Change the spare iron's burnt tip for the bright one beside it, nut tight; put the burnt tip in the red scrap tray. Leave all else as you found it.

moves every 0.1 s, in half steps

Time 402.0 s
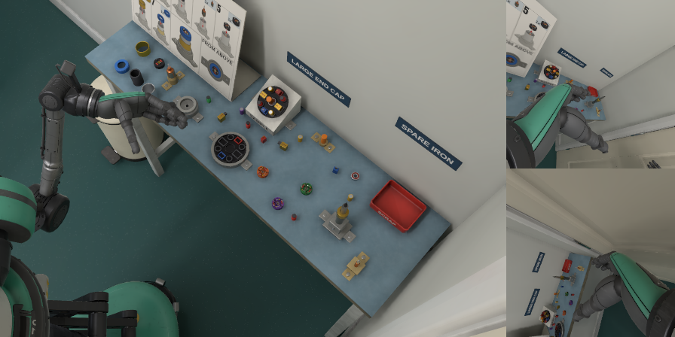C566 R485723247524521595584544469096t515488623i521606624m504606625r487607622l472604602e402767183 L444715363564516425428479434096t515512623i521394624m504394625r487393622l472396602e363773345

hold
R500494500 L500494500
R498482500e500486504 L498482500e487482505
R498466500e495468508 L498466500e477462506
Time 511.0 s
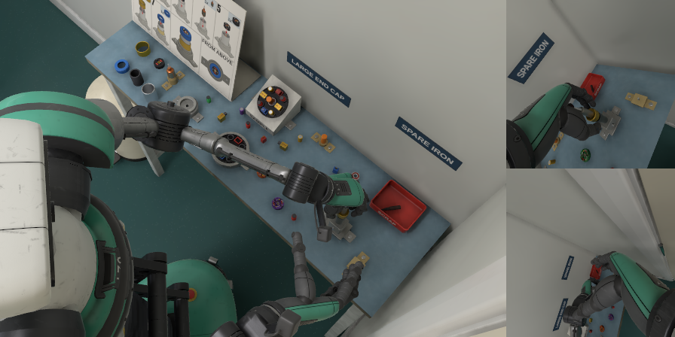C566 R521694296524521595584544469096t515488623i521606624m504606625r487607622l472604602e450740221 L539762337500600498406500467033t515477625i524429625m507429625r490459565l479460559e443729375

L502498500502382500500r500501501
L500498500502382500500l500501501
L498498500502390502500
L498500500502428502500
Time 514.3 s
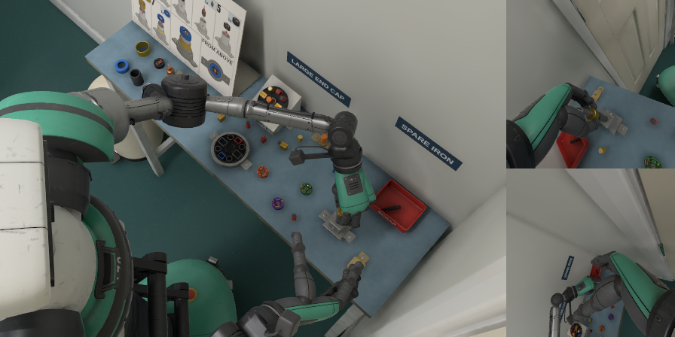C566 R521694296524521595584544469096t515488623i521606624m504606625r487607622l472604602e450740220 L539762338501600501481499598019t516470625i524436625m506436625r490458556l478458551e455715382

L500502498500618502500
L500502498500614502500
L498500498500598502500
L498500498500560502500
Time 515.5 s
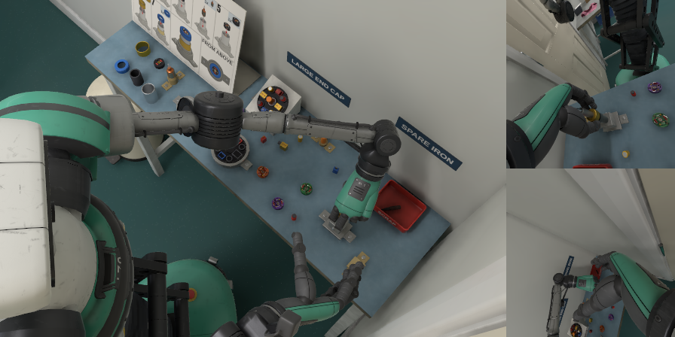C566 R521694296524521595584544469096t515488623i521606624m504606625r487607622l472604602e450740220 L539762337500600500549500587022t516473625i524436625m506435625r490458556l478458551e474703363

L500502500500410498500t500501500i500497500m500497500
L498500502500388498500t500506499i500494500m500495500r500501502l500501501
L498496502498382500500t500505499r500501504l501503503e406548583
L500496500498382500500t500503499l500501504
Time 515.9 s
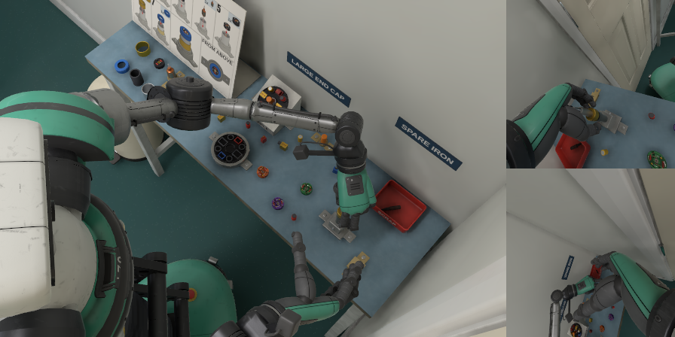C566 R521693296524521595584544469096t515488623i521606624m504606625r487607622l472604602e450740220 L539762338500600501471499596033t515478624i524430625m506430625r491459559l478460553e458714380

L500498498498382498500r500500506l500501503
L500498496498386498500l501501506
L500498498498388498500r500500504
L502498498498386498500
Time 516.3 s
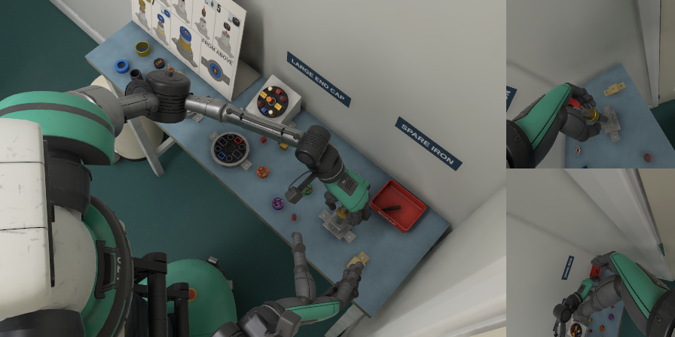C566 R521694296524521595584544469096t515488623i521606624m504606625r487607622l472604602e450740220 L539762337499600500417499555033t515478624i524429625m506429625r491459564l479461558e445719388

L502500498500384498500r499500502
L502498498500384498500
L502498500502382498500
L502498500502382500500r500500501
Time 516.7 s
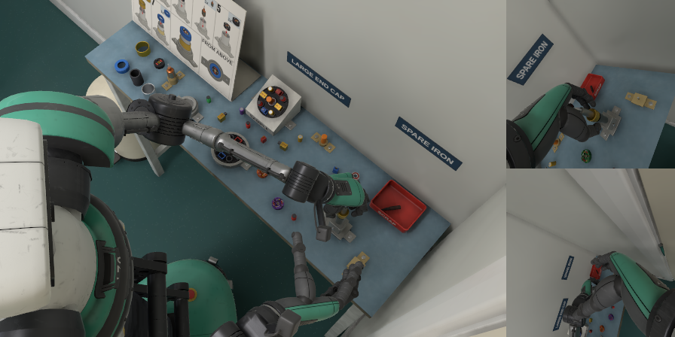C566 R521694296524521595584544469096t515488623i521606624m504606625r487607622l472604602e450740220 L540762337500600499405500468033t515478624i524429625m506429625r490460566l479461559e444727378

L500500500502382500500
L500500502502384500500
L498500500502388502500
L498498498502424502500
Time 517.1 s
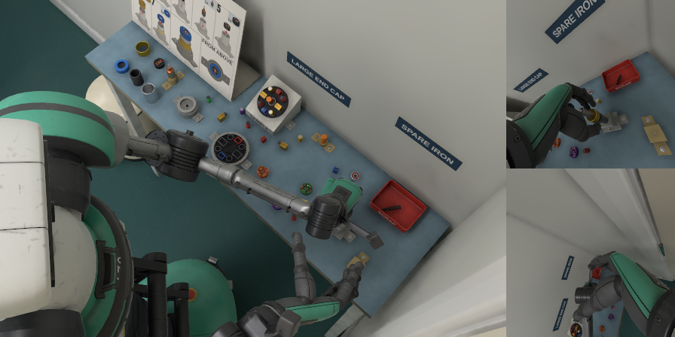C566 R521694296524521595584544469096t515488623i521606624m504606625r487607622l472604602e450740220 L540762337501600499455500411033t515478624i524429625m506429625r490460566l479461559e453730358

L498498498502466502500
hold
hold
hold
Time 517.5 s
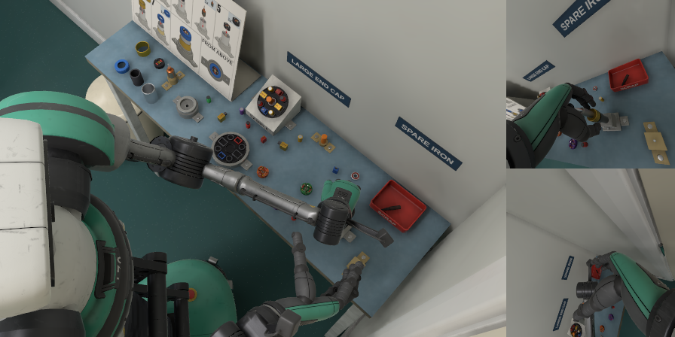C566 R521693296524521595584544469096t515488623i521606624m504606625r487607622l472604602e450740220 L540762338500600500462500408033t515478624i524429625m506429625r490460566l479461559e455729354

hold
Lt500496500i500505500m500505500
hold
Li500505500m500505500
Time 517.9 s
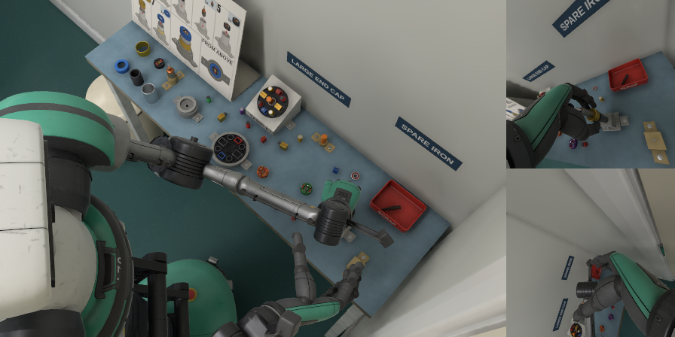C566 R521694296524521595584544469096t515488623i521606624m504606625r487607622l472604602e450740220 L540762337500600500461500408026t516474624i524433625m506434625r490460566l479461559e455729354

Lt499497500i500505500m500505500
Lt499497500i500505500m500505500
Lt500497500i500505500m500505500
Lt500501500i499501500m500501500
Lt500496499i499502499m500502499r500500499
Lt501491498i499504499m500504498r500500497l500500498
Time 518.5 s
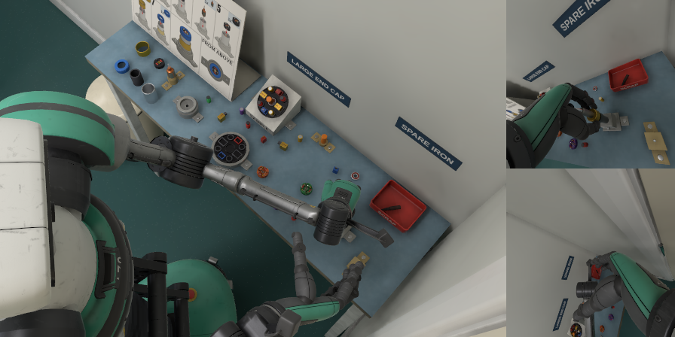C566 R521694296524521595584544469096t515488623i521606624m504606625r487607622l472604602e450740220 L540762338500600500461500408021t515473624i524437626m506437626r490460566l479461559e456729354

Lt501488497i499505498m500505497l501500497
L500500500500520500500r500500497
L500500500500564500500i499506498m500506498r500500497l501499497e470506563
L500500500500600500500r500500497
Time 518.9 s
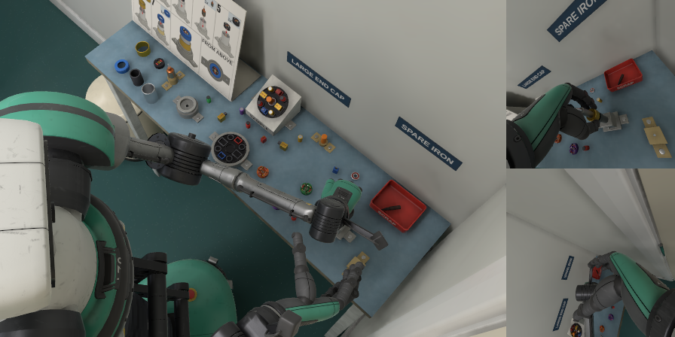C566 R521694296524521595584544469096t515488623i521606624m504606625r487607622l472604602e450740220 L540762337500600500445500416019t515471624i523438625m506437625r490460562l479461556e453730359

L500500500500616500500r500500497l500500498
L500500498500620500500r500500497l500500498
L500500498500620500500e463468595
L498500498498620500500r500499497l500499498
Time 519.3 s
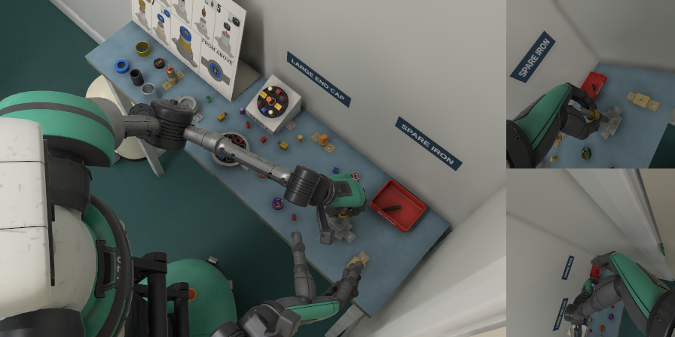C566 R521693296524521595584544469096t515488623i521606624m504606625r487607622l472604602e450740220 L540762337500600501401500483019t515472624i524438625m507438625r490460559l479460553e444727378

L498500498498618500500
L498500500498618500500
L498500500498616500500r500499499l500499499
L500500500498614502500
